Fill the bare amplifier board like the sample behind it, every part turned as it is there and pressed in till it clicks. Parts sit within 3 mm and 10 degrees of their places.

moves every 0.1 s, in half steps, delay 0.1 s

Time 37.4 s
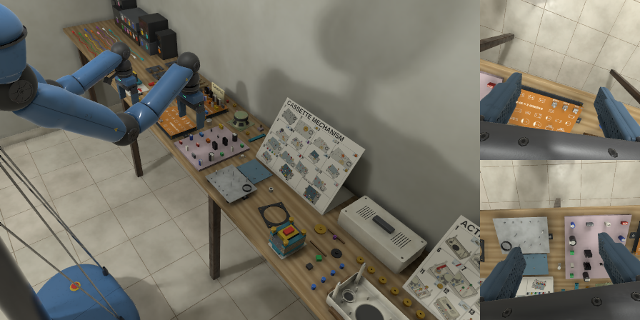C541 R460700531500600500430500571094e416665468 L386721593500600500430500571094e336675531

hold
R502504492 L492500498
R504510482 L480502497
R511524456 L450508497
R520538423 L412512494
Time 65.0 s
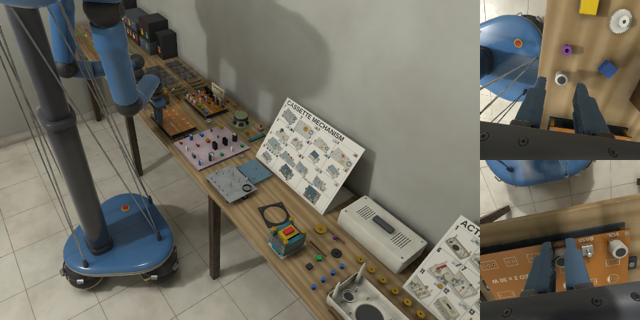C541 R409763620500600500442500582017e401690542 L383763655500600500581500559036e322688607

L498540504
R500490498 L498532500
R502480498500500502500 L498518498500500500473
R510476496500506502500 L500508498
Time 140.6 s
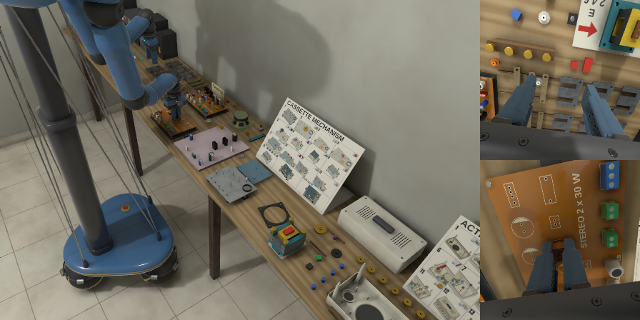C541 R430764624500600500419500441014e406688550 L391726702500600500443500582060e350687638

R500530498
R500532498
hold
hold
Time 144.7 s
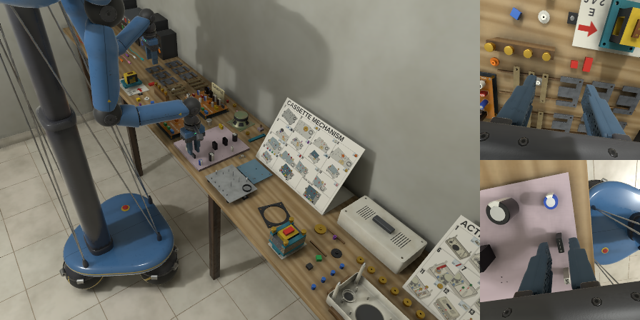C541 R457761559500600500419500441025e386689524 L391726703500600500443500582060e350687638

R500526500
R500516500
hold
hold
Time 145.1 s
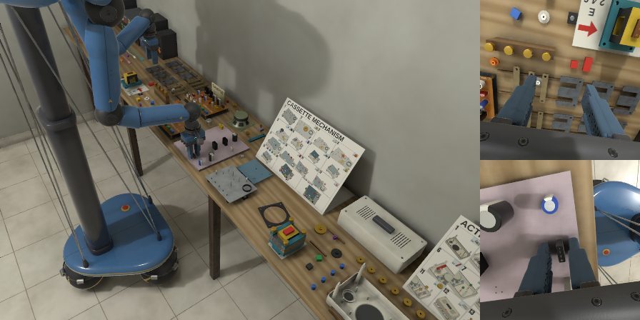C541 R457767559500600500419499441025e387689525 L391726703500600500443500582060e350687638

R500500500500500498475
hold
hold
hold
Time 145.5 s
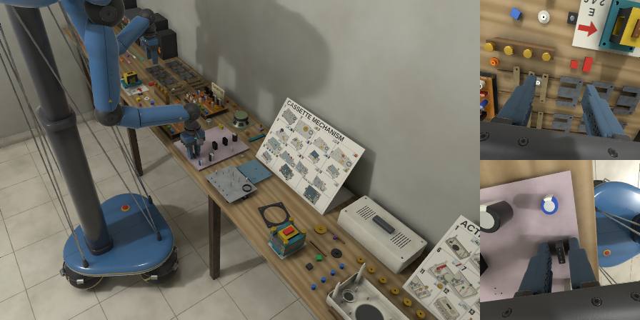C541 R457767559500600500419500441025e387689525 L391726703500600500443500582060e350687638

hold
hold
hold
hold
R498492500
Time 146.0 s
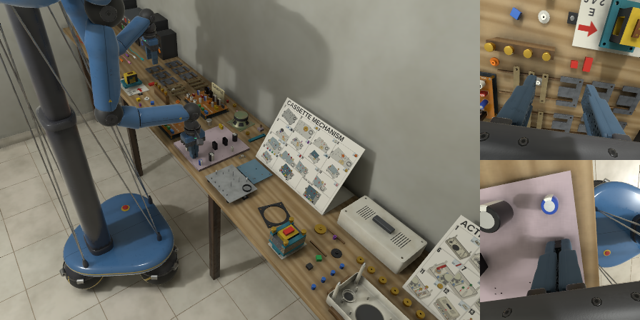C541 R457767559500600500419500441007e387689525 L391726703500600500443500582060e350687638

R498482500
R500466500
R500456502
R498464512
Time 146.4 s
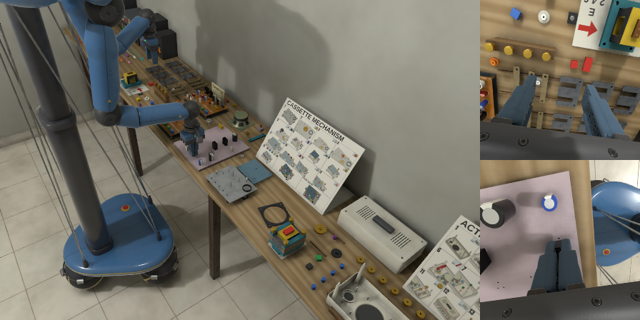C541 R457763559501600500419500441007e386689524 L391726703500600500443500582060e350687638

R495478528
R492490560
R488496592
R483500610
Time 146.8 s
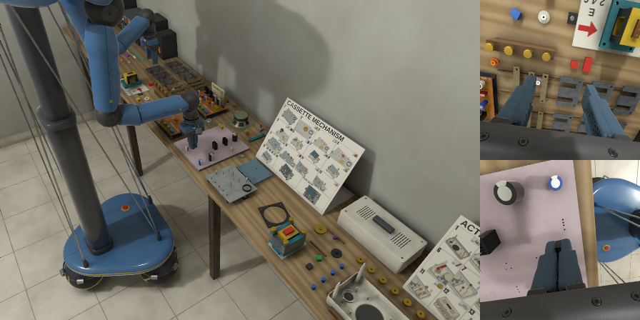C541 R456757566501600500419500441007e389689524 L391726703500600500443500582060e350687638

R483500618
R483500620
R481500618
R481498614
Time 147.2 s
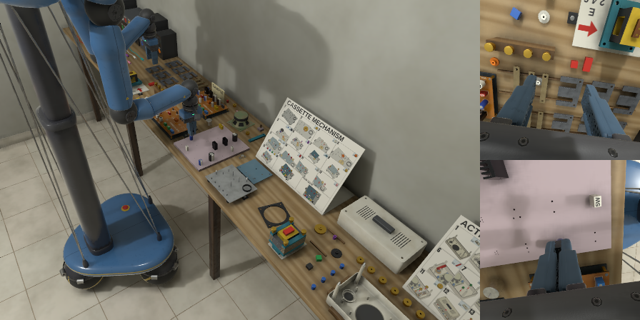C541 R452757591501600499419500441007e400690531 L391726703500600500443500582060e350687638

R483500604
R490508574
R495514540
R498516514
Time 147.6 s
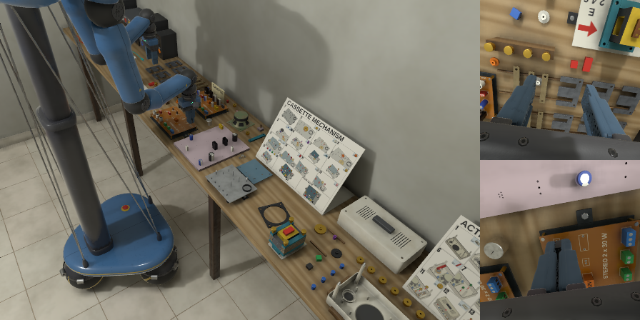C541 R449758613501600499419500441007e408689545 L391726703500600500443500582060e350687638

R498516502
hold
R500502500
hold
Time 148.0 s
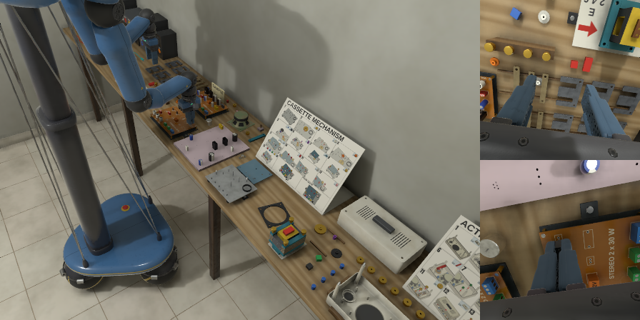C541 R448761615500600500419500441007e409688547 L391726703500600500443500582060e350687638

hold
hold
R500504500
R500508500
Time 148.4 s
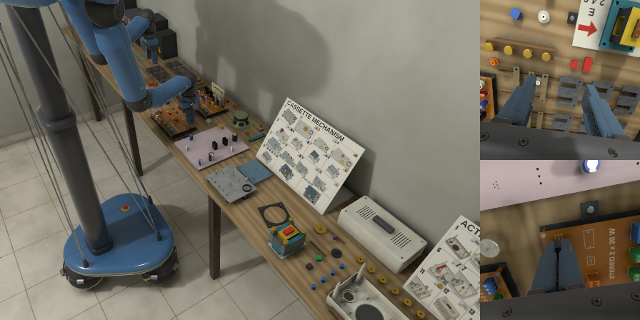C541 R448761615500600500419500441007e409688547 L391726703500600500443500582060e350687638

R500508500
R500508500
R500510500
R500510500
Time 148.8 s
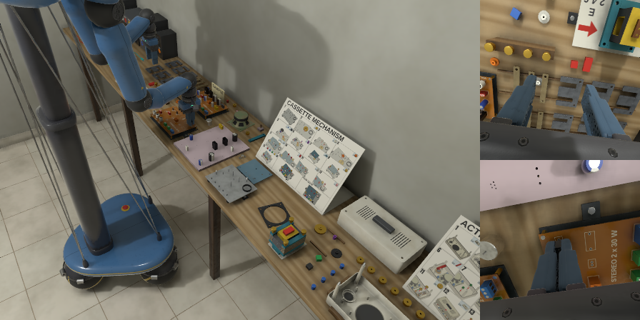C541 R448763615500600500419500441007e409688547 L391726703500600500443500582060e350687638

R500510500
R500510500
R500514498
R500516500
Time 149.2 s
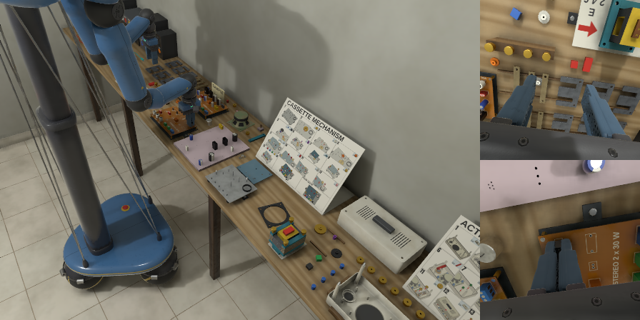C541 R448764615501600500419500441007e409688548 L391726703500600500443500582060e350687638

hold
hold
hold
R498508500
